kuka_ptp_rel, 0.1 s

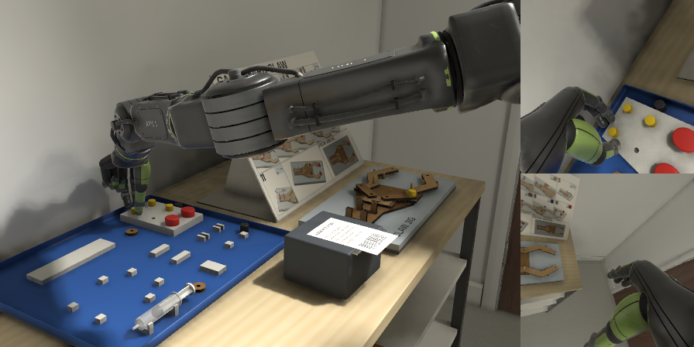R joints 115 46 -76 128 -93 100 -100, 381 -138 362, 0 0 -100, 100 0 0, 96, tips 15 -12 123, 21 106 124, 4 106 125, -13 107 122, -28 104 102. L joints 54 63 -60 49 85 -38 -9, 562 605 38, 6 1 -100, -98 -19 -6, 24, tips 15 -27 124, 23 -66 125, 6 -67 125, -10 -40 66, -21 -39 60. Torso joints 416. Base. Camera -465 675 450, 90 -28 -33, -29 -96 0

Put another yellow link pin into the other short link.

L: PTP_REL {A1 -0.09, A2 -0.22, A3 0.06, A4 -0.34, A5 0.12, A6 0.13, A7 -0.27}
L: GRIP(25.0)
